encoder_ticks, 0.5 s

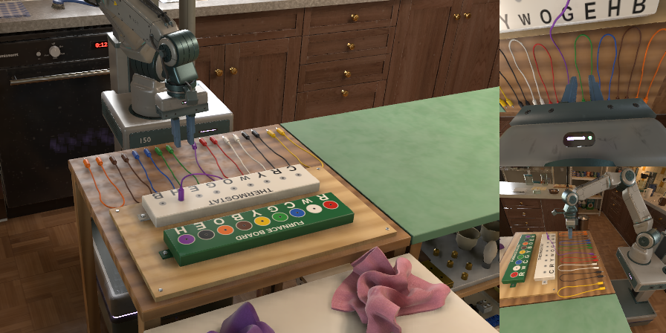R joints -123 -40 -110 97 -36 71 19, 552 -77 102, 0 5 -100, 3 -100 -5, 22. Torso joints 413. Base. Camera 1795 -504 770, -79 38 -49, 41 91 5
651,1597,795,3153,1638,2853,2261,22,413,0,0,2048

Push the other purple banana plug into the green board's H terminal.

538,1563,736,3169,1745,3044,2410,22,413,0,0,2048
